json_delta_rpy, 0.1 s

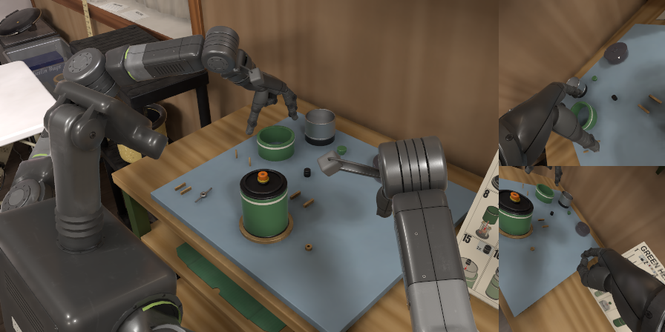R 450 -280 185, -1 0 -100, 88 47 -1, 0, tips 33 78 95, 29 110 122, 5 40 64, -10 38 59, -22 37 54. L 589 133 151, -1 0 -100, -98 18 0, 96, tips 15 12 123, 24 -104 125, 7 -106 125, -10 -40 66, -21 -39 59. Base. Camera -84 -587 745, 52 62 -59, 74 -67 -6

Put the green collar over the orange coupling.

{"left": {"position": {"x": 11.5, "y": 8.8, "z": -6.5}, "rotation": {"roll": -0.2, "pitch": 0.4, "yaw": 1.7}}}
